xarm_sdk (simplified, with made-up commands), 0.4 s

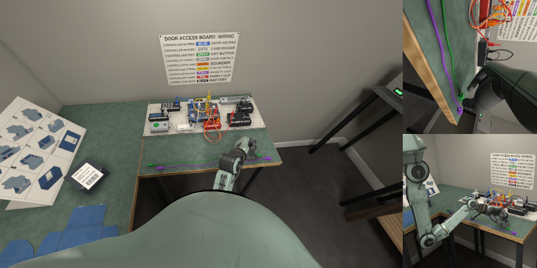R 547 -152 885, 24 -77 -58, 95 32 -3, 10, tips 19 35 149, 21 77 150, 8 52 90, -13 48 79. Base. Head 14 53. Camera 102 18 1568, 58 14 -80, 23 -97 0
arm.set_servo_cartesian([547.0, -151.7, 885.2, -177.3, 54.2, 110.8])
arm.set_gripper_position(77)
arm.move_thumb(19.0, 35.3, 148.7)
arm.move_index(20.5, 77.4, 150.0)
arm.move_middle(8.1, 52.1, 89.5)
arm.move_ring(-13.4, 48.1, 79.4)
base.move(0.0, 0.0, 0.0)
head.move(13.5, 53.0)

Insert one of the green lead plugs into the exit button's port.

arm.set_servo_cartesian([552.0, -165.9, 865.9, -176.7, 54.6, 111.3])
arm.set_gripper_position(66)
arm.move_thumb(19.4, 35.9, 148.9)
arm.move_index(21.1, 75.9, 150.5)
arm.move_middle(8.1, 53.1, 89.6)
arm.move_ring(-13.4, 48.6, 79.9)
head.move(13.4, 53.1)
